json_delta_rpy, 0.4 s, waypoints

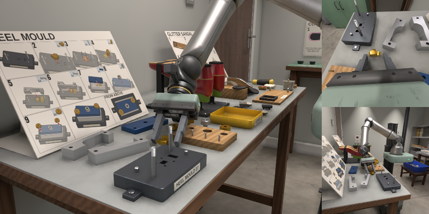R 350 -385 818, 75 15 -64, 18 -98 -3, 46. Camera 919 -36 1060, -82 -52 -24, -54 84 -1

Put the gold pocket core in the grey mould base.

{"arm": {"position": {"x": 0.3, "y": 0.2, "z": 0.1}, "rotation": {"roll": 0.1, "pitch": 0.0, "yaw": 0.0}, "grip": 0.06}}
